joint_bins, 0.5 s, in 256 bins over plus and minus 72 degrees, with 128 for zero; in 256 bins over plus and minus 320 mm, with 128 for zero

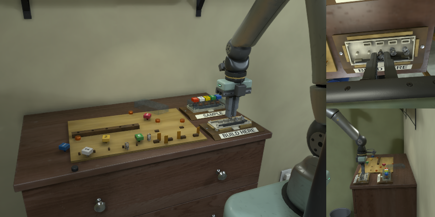R joints -3 15 -6 124 2 42 -6, 439 -19 57, 0 0 -100, 2 -100 0, 11. Torso joints 564. Base. Camera -296 517 433, 86 -33 -38, -35 -94 2

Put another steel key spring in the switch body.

128 130 128 129 128 125 128 21 128 128 128 128
